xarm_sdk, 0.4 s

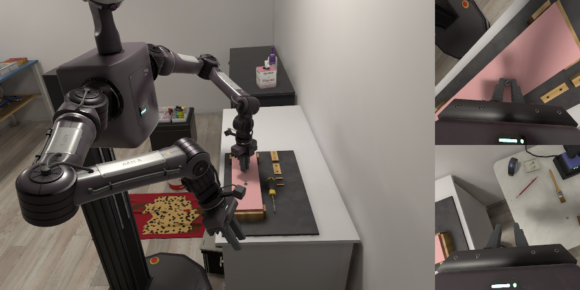R 455 -305 223, 45 -8 -89, -17 -99 0, 26. L 411 251 72, 0 0 -100, 62 78 0, 14. Base. Camera 551 -907 863, -18 85 -50, 98 17 -7
right.set_servo_cartesian([455.0, -305.3, 222.5, -180.0, -26.9, -9.7])
right.set_gripper_position(202)
left.set_servo_cartesian([411.2, 250.6, 72.2, -179.9, 0.0, 141.5])
left.set_gripper_position(111)
base.move(0.0, 0.0, 0.0)

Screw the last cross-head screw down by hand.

right.set_servo_cartesian([455.0, -305.1, 222.7, -179.9, -26.9, -9.7])
left.set_servo_cartesian([410.7, 250.8, 71.6, -180.0, -0.2, 172.1])
left.set_gripper_position(49)
base.move(-0.1, 0.1, 0.0)
